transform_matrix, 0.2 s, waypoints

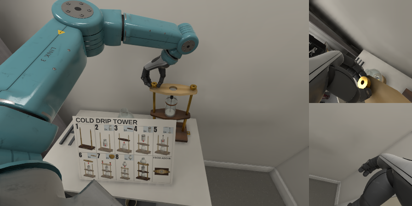R 611 -490 397, 0 0 -100, 100 -1 0, 86, tips 15 -4 124, 24 97 126, 6 97 125. L 532 302 340, 0 0 -100, 26 -97 0, 24, tips 15 -28 124, 24 -67 125, 6 -67 125. Base. Head 33 42. Camera 138 46 651, 62 40 -67, 54 -84 0
right matrix: 0.005 1.000 0.000 0.611 1.000 -0.005 -0.002 -0.490 -0.002 0.000 -1.000 0.397; gripper: 0.086; thumb: 0.015 -0.004 0.124; index: 0.024 0.097 0.126; middle: 0.006 0.097 0.125
left matrix: 0.966 0.259 -0.001 0.532 0.259 -0.966 0.000 0.302 -0.001 -0.001 -1.000 0.340; gripper: 0.024; thumb: 0.015 -0.028 0.124; index: 0.024 -0.067 0.125; middle: 0.006 -0.067 0.125
base: 0.000 0.000 0.000
head: 0.574 0.733

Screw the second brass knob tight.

right matrix: 0.005 1.000 0.000 0.611 1.000 -0.005 -0.001 -0.490 -0.001 0.000 -1.000 0.397; index: 0.024 0.098 0.125
left matrix: 0.967 0.256 0.000 0.532 0.256 -0.967 0.000 0.301 0.000 -0.001 -1.000 0.339; gripper: 0.006; thumb: 0.016 -0.041 0.120; index: 0.023 -0.061 0.123; middle: 0.006 -0.062 0.123
head: 0.572 0.733
